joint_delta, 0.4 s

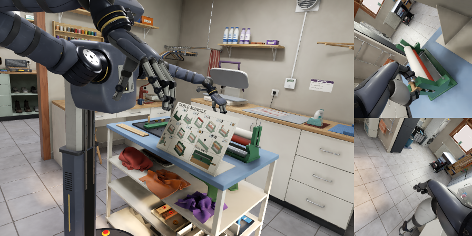R joints 41 119 -26 120 108 -59 17, 392 -444 416, 0 0 -100, 100 0 0, 96, tips 15 -12 123, 21 106 124, 4 106 125, -13 107 122, -28 104 102. L joints 67 91 -79 92 108 -43 -46, 488 531 197, 11 15 -98, -83 56 -1, 24, tips 15 -30 123, 24 -69 125, 6 -69 125, -10 -42 57, -22 -41 52. Torso joints 812. Base. Camera 579 -873 499, -24 94 -24, 96 27 10

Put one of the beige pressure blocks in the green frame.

R498499501499499500500500t500500500 L499495500499495502505486t503475490i499514496m499514495r500498499l501501501 B500500500
